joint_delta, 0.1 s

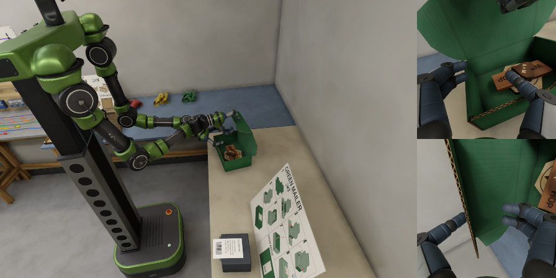R joints -33 11 83 -98 -27 -85, 686 48 207, 84 8 -54, -54 -6 -84, 53, tips 0 -39 130, 12 32 131, -12 32 131. L joints -3 -5 84 71 -46 -1, 616 109 94, 97 -15 -21, -21 -93 -32, 64, tips 0 41 140, 12 -40 141, -12 -40 141. Torso joints 749. Base. Camera 458 -985 992, 5 77 -63, 99 -14 -10

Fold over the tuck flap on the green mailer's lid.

R500507591821466175501t500496500i500501500m500500500 L497500491501510482502t500502500i500501500m500500500 B500500500
